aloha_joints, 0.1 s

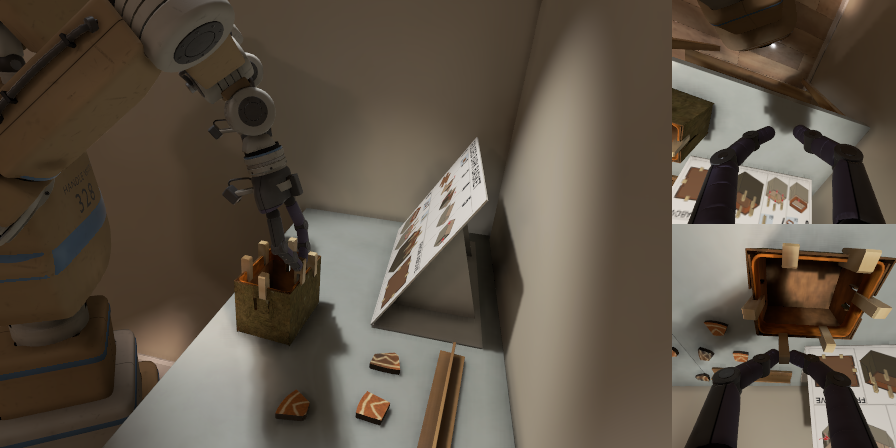R joints 140 17 -121 116 -72 18 129, 412 -235 145, 27 -21 -94, 64 77 1, 7, tips 0 -12 146, 0 12 146. L joints 134 -1 -112 86 -69 33 74, 424 67 162, 15 0 -99, 23 97 3, 20, tips 0 19 146, 0 -18 146. Torso joints 389. Base. Camera 217 -835 495, 36 84 -41, 93 -37 6
[2.336, -0.022, -1.961, 1.504, -1.204, 0.580, 1.290, 0.16, 0.000, 0.019, 0.146, 0.000, -0.018, 0.146, 2.439, 0.305, -2.108, 2.017, -1.259, 0.314, 2.249, 0.05, 0.000, -0.012, 0.146, 0.000, 0.012, 0.146, 0.389, 0.000, 0.000, 0.000]

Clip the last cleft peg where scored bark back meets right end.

[2.336, -0.022, -1.961, 1.504, -1.205, 0.580, 1.290, 0.16, 0.000, 0.019, 0.146, 0.000, -0.018, 0.146, 2.431, 0.305, -2.110, 2.019, -1.256, 0.304, 2.254, 0.00, 0.000, -0.002, 0.141, 0.000, -0.004, 0.140, 0.389, 0.000, 0.000, 0.000]
